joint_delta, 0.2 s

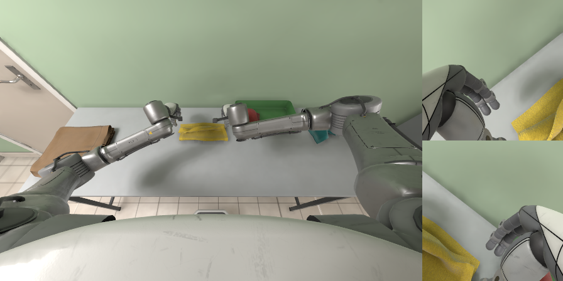R joints 62 43 -92 111 16 -70 100, 628 -76 903, 10 1 -99, 99 6 10, 42, tips 14 21 134, 25 80 135, 6 79 135, -11 80 132. L joints 30 42 -51 111 12 -71 61, 640 189 903, 11 0 -99, -99 7 -11, 42, tips 14 -22 134, 25 -79 135, 7 -80 135, -12 -81 131. Torso joints 810. Base. Head 0 57. Camera 126 1 1495, 54 0 -84, 0 -100 0

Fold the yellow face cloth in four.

R500500500500500500500501t500499500i500500501m500500500r500500499 L496500499508495495503489t501494500i500507500m500507500r500507500 B500500500 E500500
